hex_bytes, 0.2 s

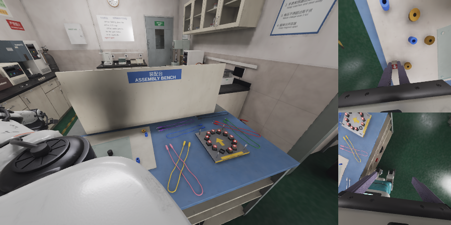R 311 51 -65, 0 100 0, 59 0 -81, 128. L -618 541 375, 4 98 -21, 98 0 19, 19. Base. Head 54 32. Camera 576, 0 53 85, 100 0 0

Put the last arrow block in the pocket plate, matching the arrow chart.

8008008008008008000007DF8057658037FE80DFFE800800800800800
